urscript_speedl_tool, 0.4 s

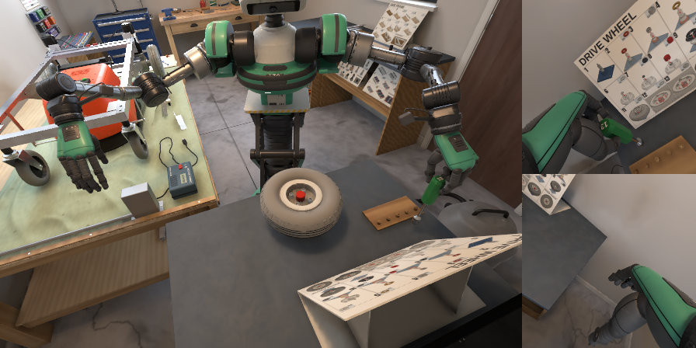R -448 408 471, 0 100 0, 39 0 -92, 95, tips 15 -8 124, 21 102 126, 4 102 125, -12 103 122, -27 100 104. L 421 484 437, 1 100 -1, -29 1 96, 16, tips 15 -24 124, 15 -66 125, 7 -44 71, -10 -40 63, -21 -39 57. Base. Camera 690, -5 69 73, 100 7 0

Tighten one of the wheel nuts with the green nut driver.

speedl(in_tool([0.000, 0.000, 0.000, 0.00, 0.00, 0.00]), a=5) # right
rq_move(2) # right
set_thumb([0.000, 0.000, 0.000]) # right
set_index([0.000, 0.000, 0.000]) # right
set_middle([0.000, 0.000, 0.000]) # right
set_ring([0.000, 0.000, 0.000]) # right
set_little([0.000, 0.000, 0.000]) # right
speedl(in_tool([0.000, -0.001, -0.004, 0.00, 0.02, 0.00]), a=5) # left
rq_move(253) # left
set_thumb([0.000, 0.000, 0.000]) # left
set_index([0.000, 0.000, 0.000]) # left
set_middle([0.000, 0.000, 0.000]) # left
set_ring([0.000, 0.000, 0.000]) # left
set_little([0.000, 0.000, 0.000]) # left
set_base([0.000, 0.000, 0.000])
